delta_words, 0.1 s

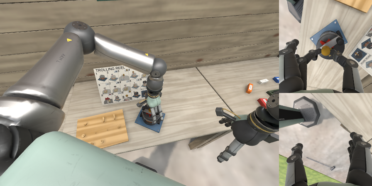R 321 428 120, -1 100 0, 58 1 82, 126, tips 0 -75 145, 23 74 147, 0 74 147, -23 74 147. L 69 580 339, 0 100 -2, -47 2 88, 20, tips 0 20 145, 23 -78 145, 0 -17 146, -23 -84 143. Base. Head 20 51. Camera 1610, 0 78 63, 100 0 0

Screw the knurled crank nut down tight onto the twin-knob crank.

R right 0 L down 3 away 1 tipnear 1 close 15t500492497i500499500m500512496r500495497 B500500500 E499500
